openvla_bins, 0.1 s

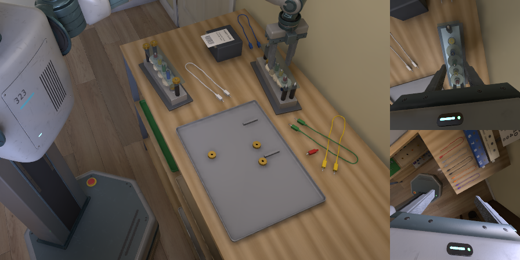R -301 306 480, 2 59 81, -26 78 -57, 128. L 303 -240 1286, 2 59 81, 97 -21 13, 56. Base. Camera 1789, -2 -59 -80

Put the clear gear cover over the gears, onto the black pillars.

128 128 128 128 128 128 255 128 128 128 128 128 128 141 128 128 128
